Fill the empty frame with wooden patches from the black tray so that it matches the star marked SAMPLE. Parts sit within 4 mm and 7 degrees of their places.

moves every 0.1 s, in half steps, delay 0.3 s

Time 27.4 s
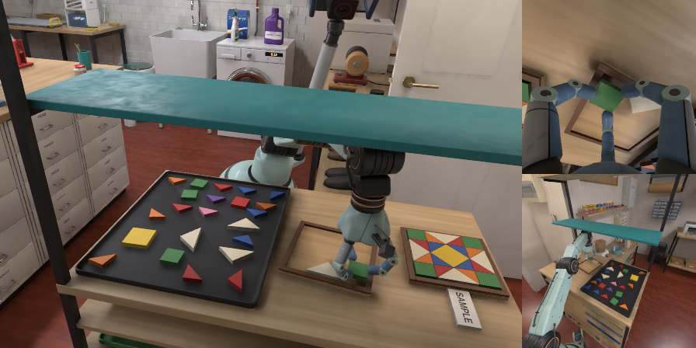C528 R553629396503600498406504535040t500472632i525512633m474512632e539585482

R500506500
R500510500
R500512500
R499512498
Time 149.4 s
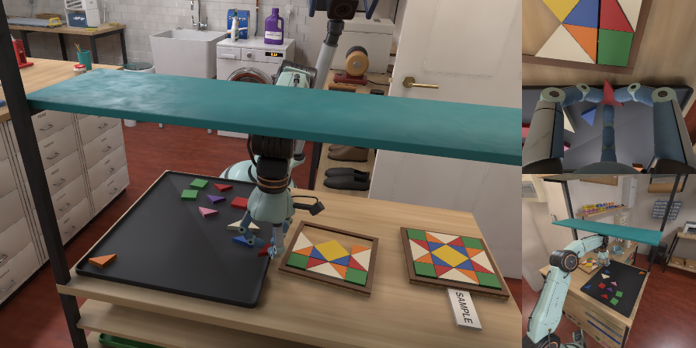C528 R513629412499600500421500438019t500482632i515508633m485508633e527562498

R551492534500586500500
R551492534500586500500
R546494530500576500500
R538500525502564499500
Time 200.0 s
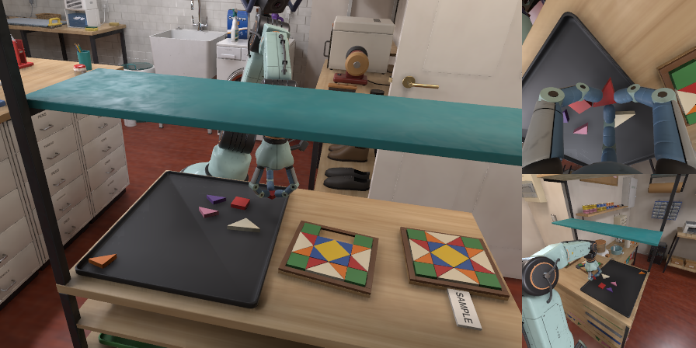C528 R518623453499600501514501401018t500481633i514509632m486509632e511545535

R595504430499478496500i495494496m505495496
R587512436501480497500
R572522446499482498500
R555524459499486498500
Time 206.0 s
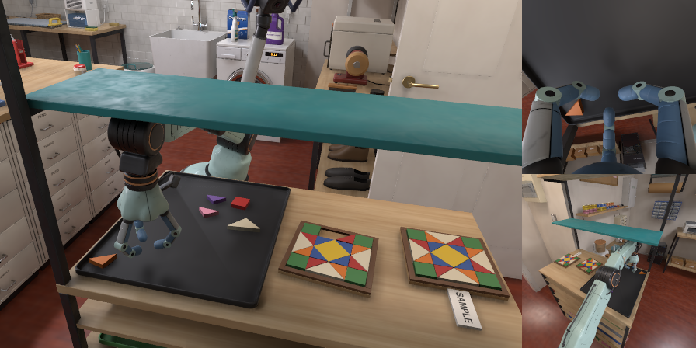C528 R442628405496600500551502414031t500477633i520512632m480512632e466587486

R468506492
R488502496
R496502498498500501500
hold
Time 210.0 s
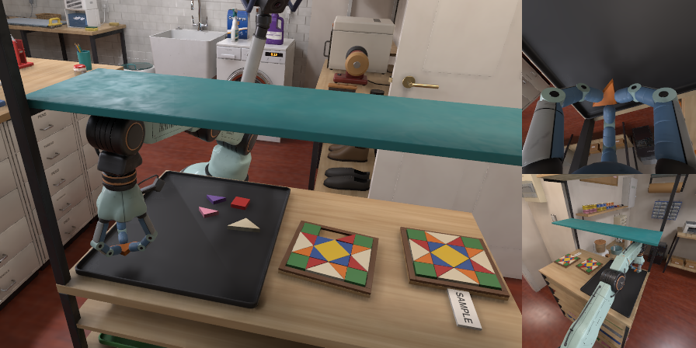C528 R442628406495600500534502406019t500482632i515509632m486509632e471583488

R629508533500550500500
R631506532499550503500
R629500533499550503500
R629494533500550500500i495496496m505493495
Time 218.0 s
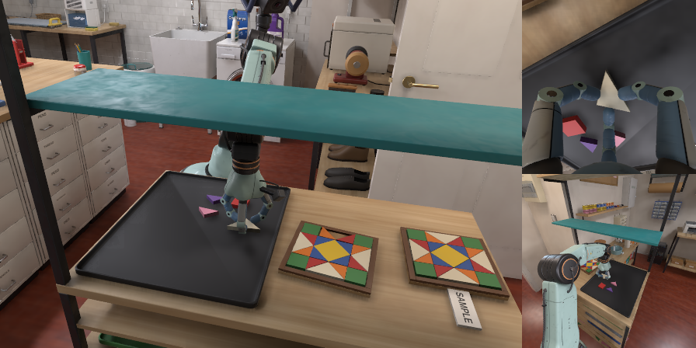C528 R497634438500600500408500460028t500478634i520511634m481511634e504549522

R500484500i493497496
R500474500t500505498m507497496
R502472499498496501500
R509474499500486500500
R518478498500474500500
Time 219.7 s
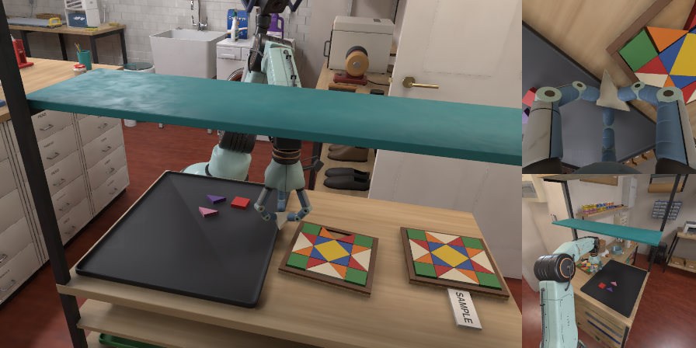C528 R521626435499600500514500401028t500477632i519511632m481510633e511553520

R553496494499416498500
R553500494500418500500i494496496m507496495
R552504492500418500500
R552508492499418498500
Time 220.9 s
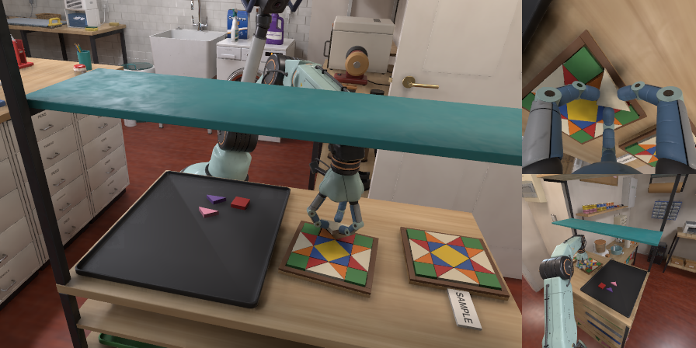C528 R549628430500600500599500513028t500477633i520510632m481510632e521563512

hold
hold
hold
R500500500501500502500
R503500501503500505500
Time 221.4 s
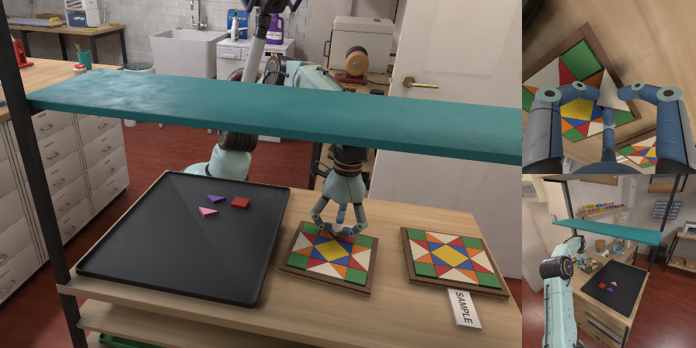C528 R550629430500600500599500517028t500477633i520510632m481510632e521563512

R504502499504500507500
R503502501503500505500
R503500501502500503500
Ri494496496m506495496
R500504500
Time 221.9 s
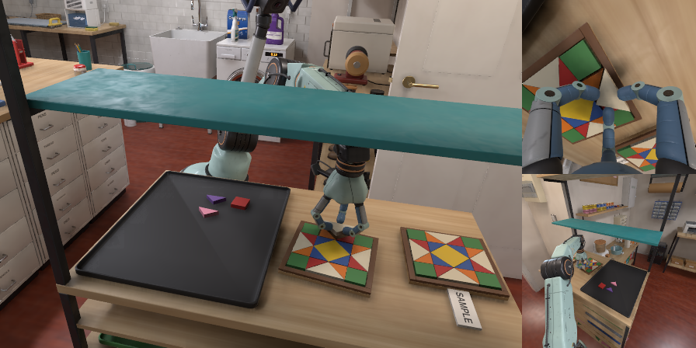C528 R550629430497600502599503517028t500477633i520510632m481510632e522565510

R500508500
R500508500
R499506496
R496504491
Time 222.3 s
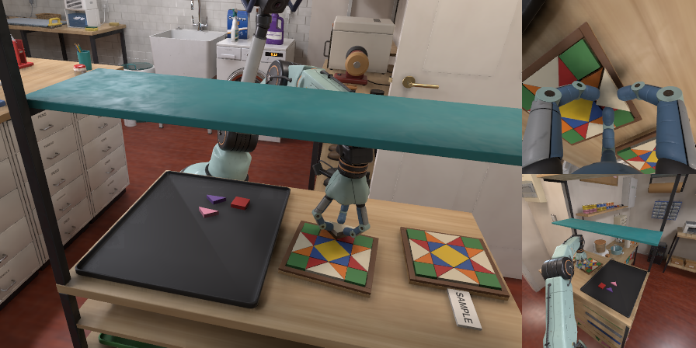C528 R551629430496600503598503517028t500477633i519510632m481509632e522566510

R497504492
R499506498
R500504500
hold
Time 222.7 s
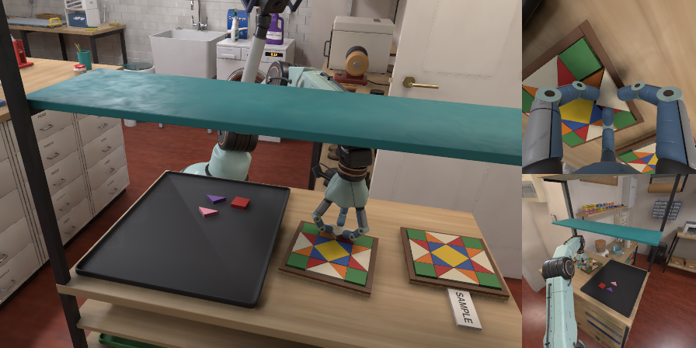C528 R550631429496600503598503517028t500477633i519510632m481509632e522567508

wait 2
Rt500503498i497497498m504498498
Rt500501500i499500500m501500500
Rt500498500i502501500m498501500
Rt500496500i504502500m496502500
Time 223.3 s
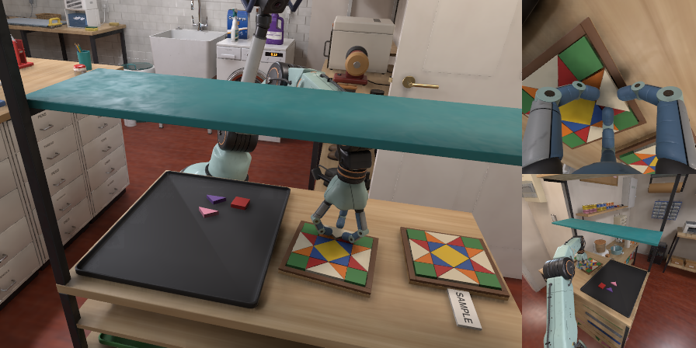C528 R550631429496600503598503517028t500477633i519510632m481509632e522567508

Rt500491500i508505500m491505500
Rm493505500
Rm495504500
Ri502502500
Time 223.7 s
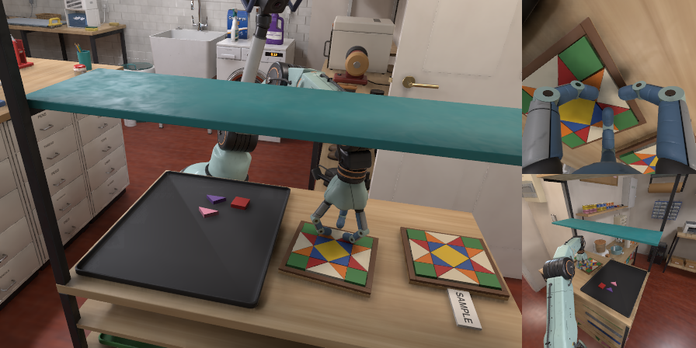C528 R550631429496600503598503517037t500473633i523512632m477511632e522567508

R500496500
R500488500m500501500
R498480504501504502500
R492478510499512503500
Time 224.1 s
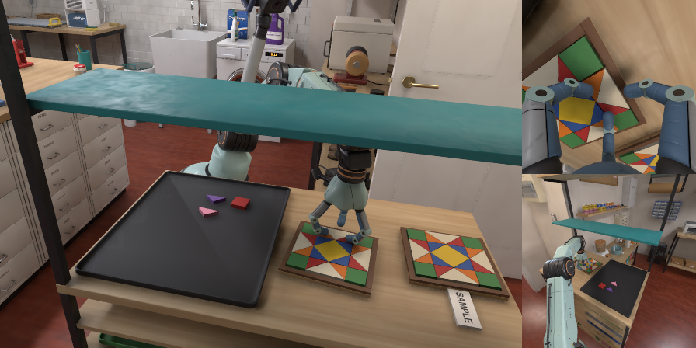C528 R550631429496600503598503517048t500468633i527516632m472515632e522567508

R487478513498516501500
R487478516500518500500
R489482512500516500500
R493490507500510500500
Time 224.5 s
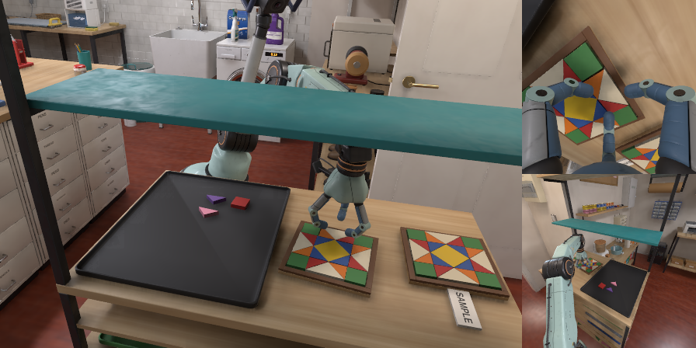C528 R549626430495600502599504510048t500468633i528516632m473516632e521564510

R496494505500506500500
hold
hold
hold
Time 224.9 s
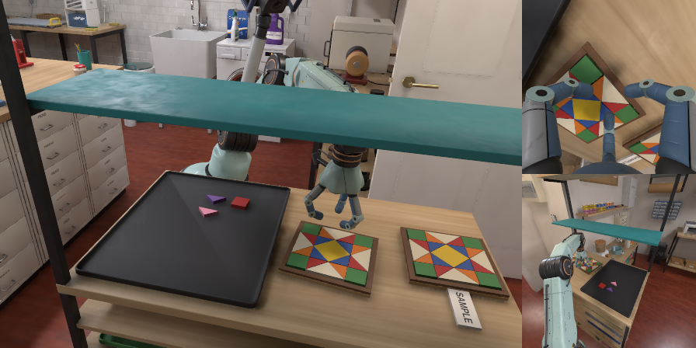C528 R547624433496600503600504501048t500468633i528516632m473516632e520562513

R496484505500506500500t500498505i510506513m490506513
R490468511499514498500t500485513i519511514m481511514
R484448520496520498500t500470512i524514510m476514510
R480434525496526498500t500469507i522513503m478513503
R479428526499530498500i514508501m486508501
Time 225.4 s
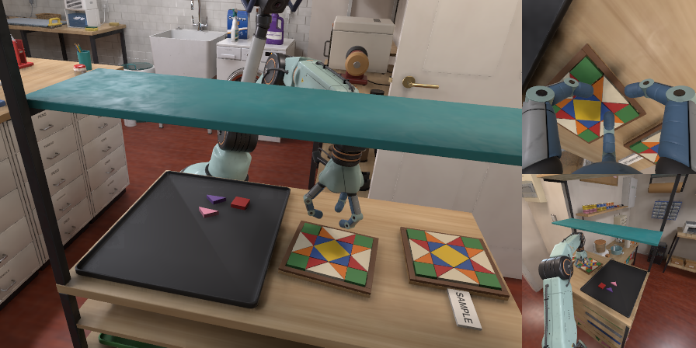C528 R546621433496600503600504498058t500466636i533519640m467519640e520560514

R479430523499530498500
R483444518499524498500t500497500
R488460515499516498500
R492474510499512498500
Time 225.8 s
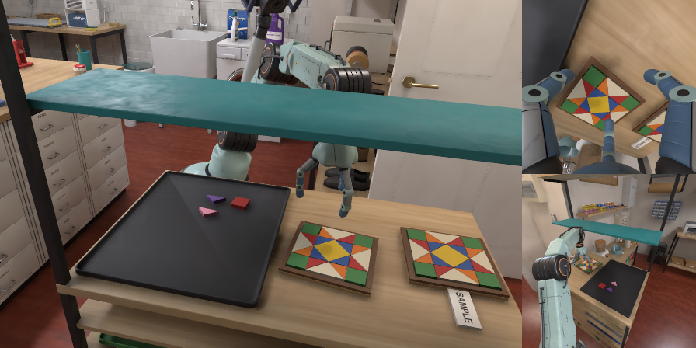C528 R542607438498600501597502478117t500434647i558533647m443533647e516554520

R494482506500508500500
hold
hold
R500500500
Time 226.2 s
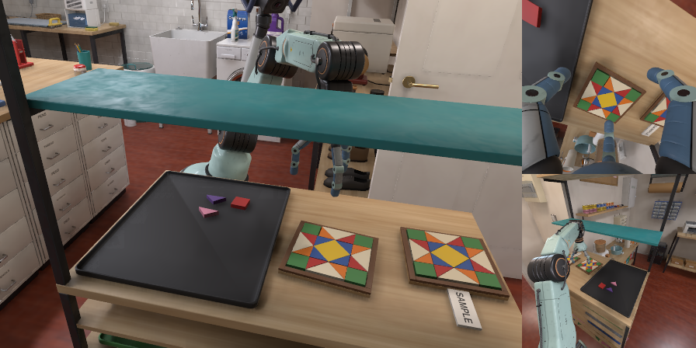C528 R540599441500600500594500466120t500432647i559534647m441534647e515552523

hold
hold
hold
hold
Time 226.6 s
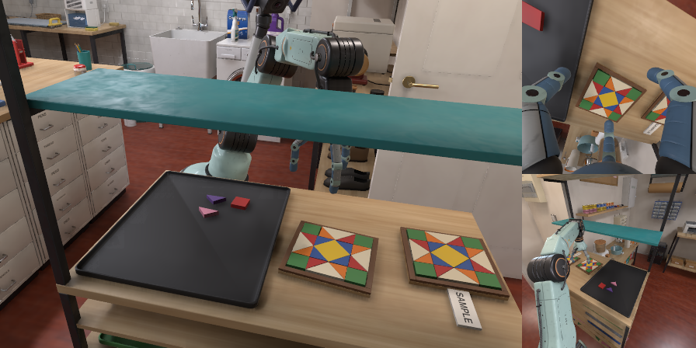C528 R540598441499600500594501465120t500432647i559534647m441534647e515552523

hold
hold
hold
hold
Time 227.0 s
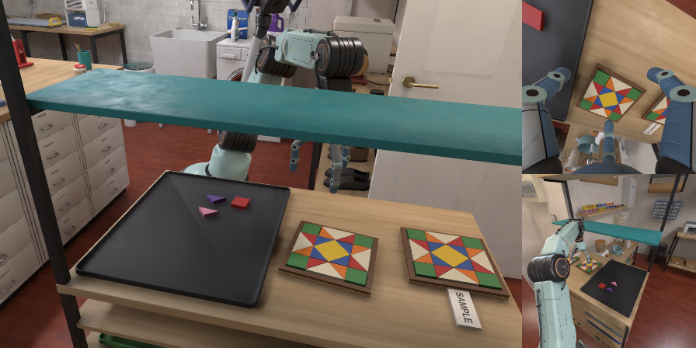C528 R540599441499600500594501465120t500432647i559534647m441534647e515552523

hold
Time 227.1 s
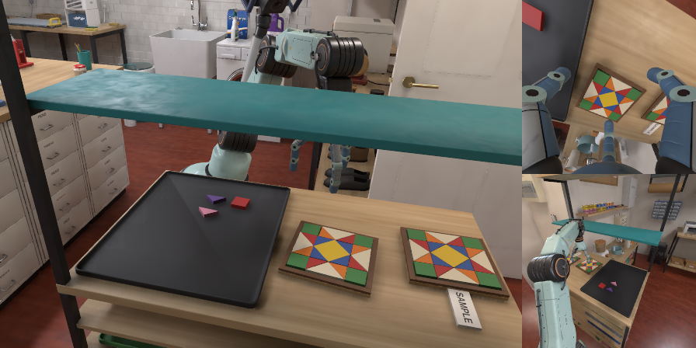C528 R540599441499600500594501465120t500432647i559534647m441534647e515552523

hold
hold
hold
hold
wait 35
done
